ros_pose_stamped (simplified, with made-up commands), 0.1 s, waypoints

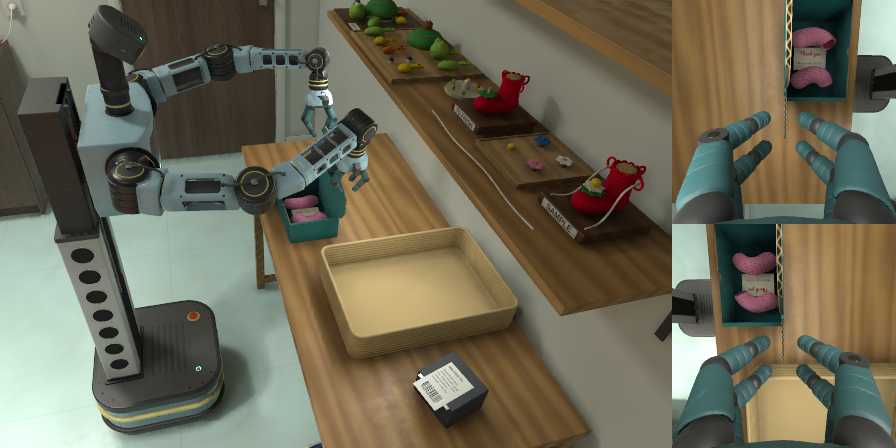R 617 -144 231, 0 26 -97, 100 0 0, 27, tips 19 -22 131, 19 22 131, -19 22 131, -19 -22 131. L 617 150 230, 0 -26 -97, -100 0 0, 27, tips 19 22 131, 19 -22 131, -19 -22 131, -19 21 131. Base. Camera 211 -1249 1070, 25 72 -64, 96 -28 7
right_pose: {position: {x: 0.6173, y: -0.1444, z: 0.2309}, orientation: {x: -0.701, y: -0.702, z: -0.091, w: 0.092}}
right_gripper: {position: 0.0272}
right_thumb: {thumb_x: 0.0186, thumb_y: -0.0217, thumb_z: 0.1312}
right_index: {index_x: 0.0186, index_y: 0.0218, index_z: 0.1310}
right_middle: {middle_x: -0.0186, middle_y: 0.0218, middle_z: 0.1310}
right_ring: {ring_x: -0.0186, ring_y: -0.0218, ring_z: 0.1310}
left_pose: {position: {x: 0.6168, y: 0.1500, z: 0.2301}, orientation: {x: 0.701, y: -0.701, z: 0.092, w: 0.093}}
left_gripper: {position: 0.0275}
left_thumb: {thumb_x: 0.0186, thumb_y: 0.0220, thumb_z: 0.1310}
left_index: {index_x: 0.0186, index_y: -0.0217, index_z: 0.1311}
left_middle: {middle_x: -0.0186, middle_y: -0.0216, middle_z: 0.1312}
left_ring: {ring_x: -0.0186, ring_y: 0.0214, ring_z: 0.1312}
base: {forward: 0.0000, left: 0.0000, turn_left: 0.000}

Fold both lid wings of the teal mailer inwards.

right_pose: {position: {x: 0.6163, y: -0.1429, z: 0.2214}, orientation: {x: -0.701, y: -0.701, z: -0.091, w: 0.090}}
right_gripper: {position: 0.0274}
right_thumb: {thumb_x: 0.0186, thumb_y: -0.0219, thumb_z: 0.1312}
right_index: {index_x: 0.0186, index_y: 0.0221, index_z: 0.1311}
right_middle: {middle_x: -0.0186, middle_y: 0.0221, middle_z: 0.1311}
right_ring: {ring_x: -0.0186, ring_y: -0.0221, ring_z: 0.1311}
left_pose: {position: {x: 0.6162, y: 0.1464, z: 0.2205}, orientation: {x: 0.704, y: -0.699, z: 0.091, w: 0.092}}
left_gripper: {position: 0.0279}
left_thumb: {thumb_x: 0.0186, thumb_y: 0.0224, thumb_z: 0.1315}
left_index: {index_x: 0.0186, index_y: -0.0225, index_z: 0.1311}
left_middle: {middle_x: -0.0186, middle_y: -0.0217, middle_z: 0.1312}
left_ring: {ring_x: -0.0186, ring_y: 0.0217, ring_z: 0.1313}
base: {forward: 0.0001, left: -0.0001, turn_left: 0.000}
